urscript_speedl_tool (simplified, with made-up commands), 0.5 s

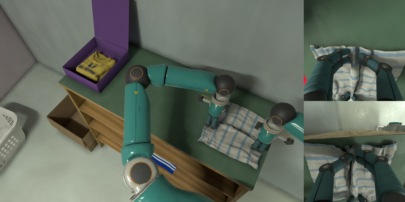R 367 892 373, -1 100 0, -54 -1 -84, 5, tips 0 -11 144, 12 10 145, -12 12 145. L 208 891 478, -1 100 -6, 54 5 84, 18, tips 0 17 145, 12 -18 147, -12 -18 147. Base. Camera 1758, -5 83 55, 100 6 0

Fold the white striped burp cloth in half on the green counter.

right: speedl(in_tool([0.000, 0.001, -0.004, 0.00, 0.00, 0.00]), a=5)
right: rq_move(228)
right: set_thumb([0.000, -0.006, 0.002])
right: set_index([0.000, 0.005, 0.002])
right: set_middle([0.000, 0.000, 0.001])
left: speedl(in_tool([0.000, -0.001, 0.002, 0.00, 0.00, 0.00]), a=5)
left: rq_move(242)
left: set_thumb([0.000, -0.019, -0.007])
left: set_index([0.000, 0.013, -0.003])
left: set_middle([0.000, 0.013, -0.003])
set_base([0.000, 0.000, 0.000])
